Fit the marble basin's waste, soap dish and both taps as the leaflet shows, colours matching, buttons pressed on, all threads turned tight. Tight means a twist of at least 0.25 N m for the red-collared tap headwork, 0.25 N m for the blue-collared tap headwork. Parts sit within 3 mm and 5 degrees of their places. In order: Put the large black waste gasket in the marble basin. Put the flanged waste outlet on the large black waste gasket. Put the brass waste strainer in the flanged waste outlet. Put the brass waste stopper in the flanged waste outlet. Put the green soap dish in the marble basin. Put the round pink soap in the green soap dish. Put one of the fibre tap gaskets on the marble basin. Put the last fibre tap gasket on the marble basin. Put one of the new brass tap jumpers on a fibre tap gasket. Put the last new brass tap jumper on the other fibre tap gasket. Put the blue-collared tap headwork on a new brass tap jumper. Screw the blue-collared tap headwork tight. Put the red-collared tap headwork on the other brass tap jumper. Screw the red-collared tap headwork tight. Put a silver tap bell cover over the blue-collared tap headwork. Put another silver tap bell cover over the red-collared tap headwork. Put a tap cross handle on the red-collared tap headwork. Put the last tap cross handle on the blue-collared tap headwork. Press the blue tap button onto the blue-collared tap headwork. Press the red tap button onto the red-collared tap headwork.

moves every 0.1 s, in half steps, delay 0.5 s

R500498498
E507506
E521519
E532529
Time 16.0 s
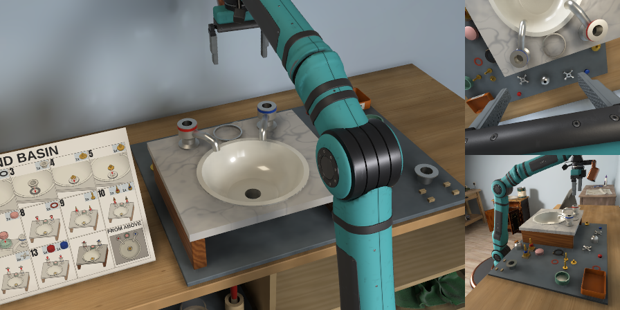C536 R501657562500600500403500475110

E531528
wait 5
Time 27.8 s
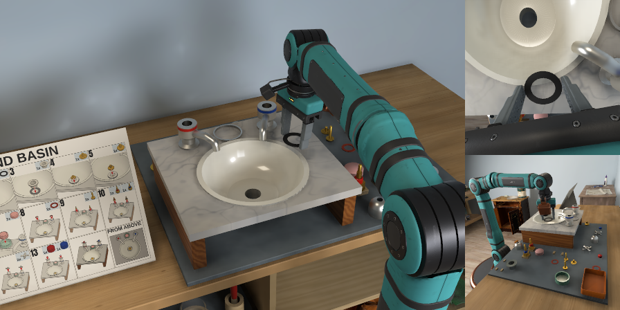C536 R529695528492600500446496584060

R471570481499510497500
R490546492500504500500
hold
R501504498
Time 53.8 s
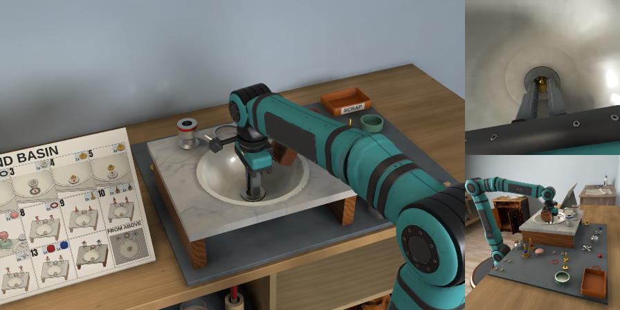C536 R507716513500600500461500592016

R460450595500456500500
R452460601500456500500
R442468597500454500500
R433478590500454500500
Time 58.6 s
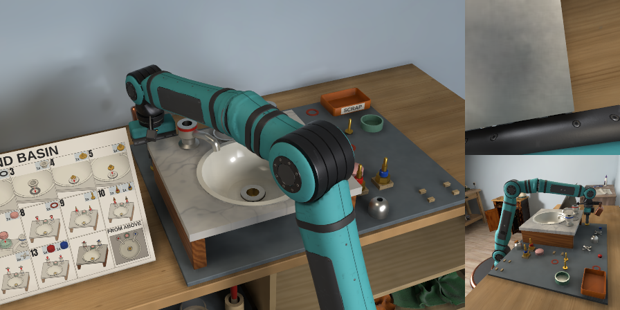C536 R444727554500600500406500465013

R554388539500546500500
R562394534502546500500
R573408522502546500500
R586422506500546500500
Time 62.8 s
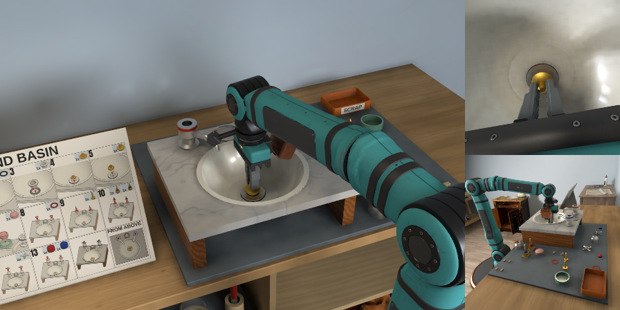C536 R507715513502600500464501593013

R503502499
hold
R503504499
R501506498
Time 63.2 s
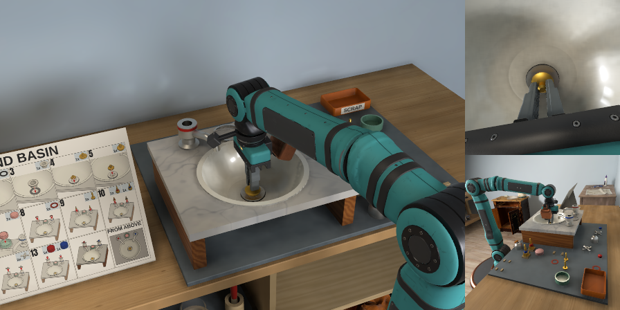C536 R507715513502600500464501593013

R501508498
R501508498
hold
hold
hold
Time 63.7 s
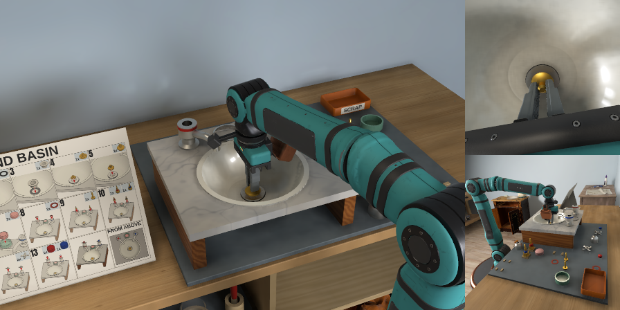C536 R507716513502600500464501593013

R501498498
hold
hold
hold
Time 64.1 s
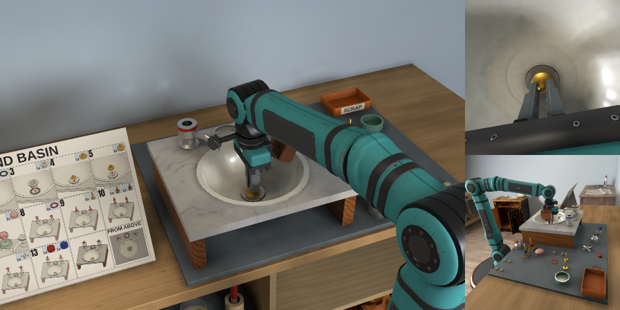C536 R507717513502600500464501593013

hold
hold
hold
hold
R501498498500500500513
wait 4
R501484498
R503466499
R518442505
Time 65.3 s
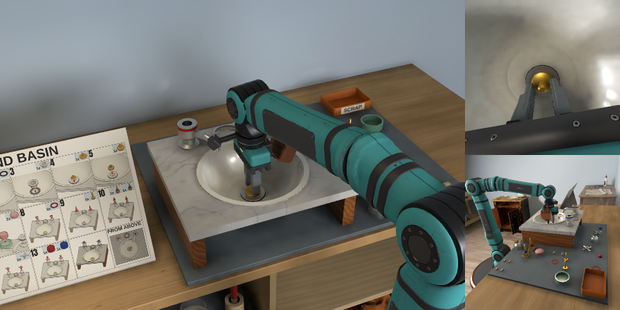C536 R507717513502600500464501593026

R540426513502502501540
R570422525502502501540
R592428533499500502540
R607442544499500502533
R612456555
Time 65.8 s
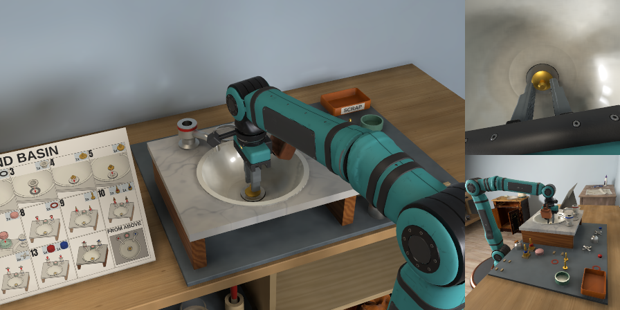C536 R507714513502600500464501593026

R611470568
R607480579
R602490587
R595496593
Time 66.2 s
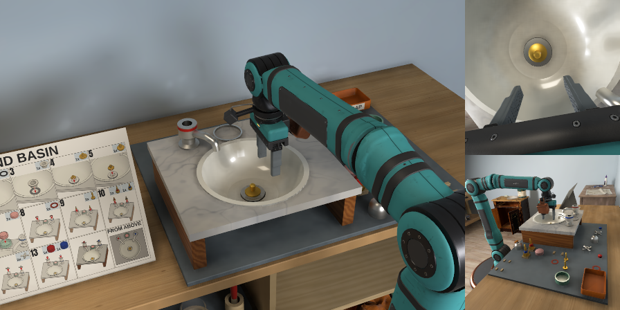C536 R521700518500600500465500594082

R591504598
R588508601
R585512603
R585516604
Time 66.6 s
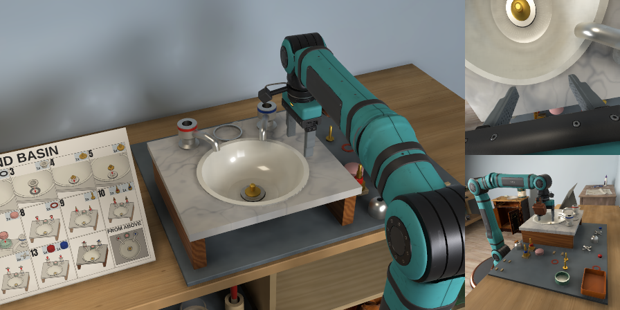C536 R539696531500600500465500594082

R583520604
R583522604
R581524603
R581526603
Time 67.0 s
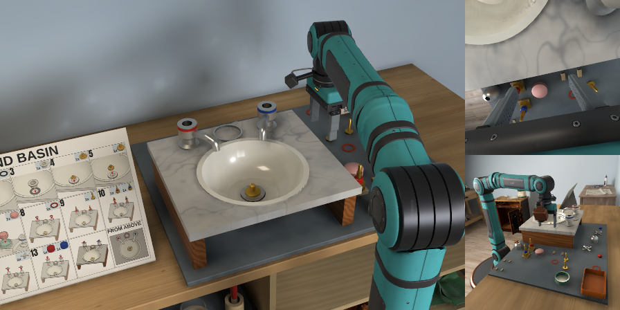C536 R554697548500600500465500594082

R580530601
R580532600
R579536598
R579542598
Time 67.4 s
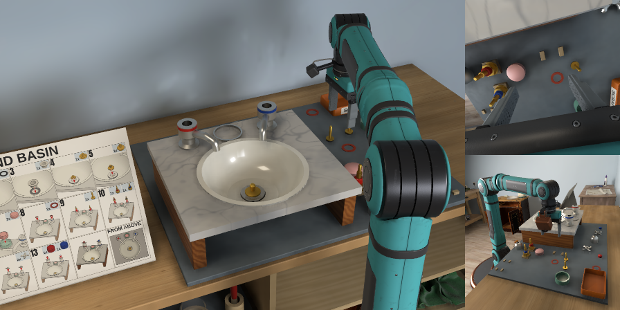C536 R567700564500600500465500594082

R573552591
R565562582
R548568561
R527566536
